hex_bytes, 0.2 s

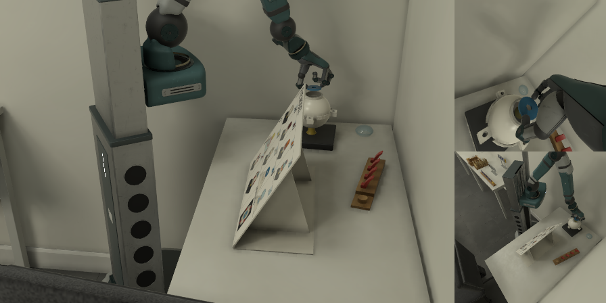R 257 716 1740, -1 100 0, 97 1 23, 25, tips 16 19 106, 17 74 108, 6 45 64. Base. Camera 887, -1 47 88, 100 2 0

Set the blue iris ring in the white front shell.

8027FE82D7F0858880E4C800800800800800800800800800800800800
